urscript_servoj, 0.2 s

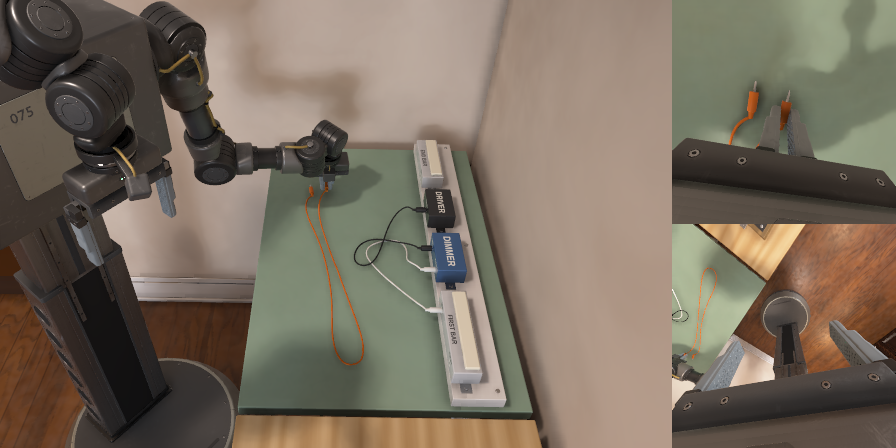R joints 154 6 -126 121 -34 42 -154, 380 -71 548, 0 0 -100, 0 -100 0, 110. L joints -11 12 49 91 43 -91 45, 127 652 31, -19 18 -96, 69 72 0, 11. Torso joints 937. Base. Camera 943 -348 1107, -44 57 -69, 78 63 2
servoj([2.6924, 0.1106, -2.2015, 2.1175, -0.5860, 0.7394, -2.6891]) # right
rq_move(0) # right
servoj([-0.2005, 0.2010, 0.8636, 1.5803, 0.7549, -1.5954, 0.7827]) # left
rq_move(231) # left
set_torso([0.937])
set_base([0.000, 0.000, 0.0000])

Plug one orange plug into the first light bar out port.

servoj([2.6922, 0.1116, -2.2024, 2.1179, -0.5861, 0.7388, -2.6902]) # right
servoj([-0.3060, 0.2466, 0.7353, 1.7846, 0.7700, -1.7438, 0.8335]) # left
rq_move(254) # left
